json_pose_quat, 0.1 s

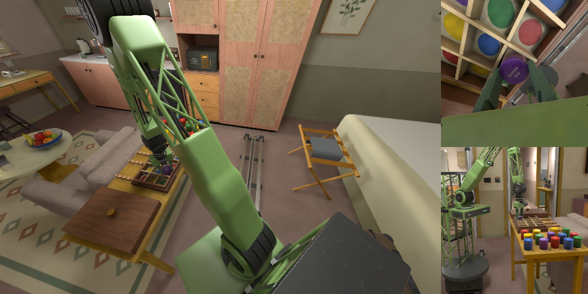R 613 95 56, 0 0 -100, -8 -100 0, 49. Base. Camera 6 147 754, 58 -42 -70, -59 -81 0
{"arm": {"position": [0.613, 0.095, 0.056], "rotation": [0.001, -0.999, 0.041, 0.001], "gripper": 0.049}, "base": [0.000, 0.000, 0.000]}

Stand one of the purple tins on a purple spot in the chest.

{"arm": {"position": [0.613, 0.095, 0.054], "gripper": 0.064}}
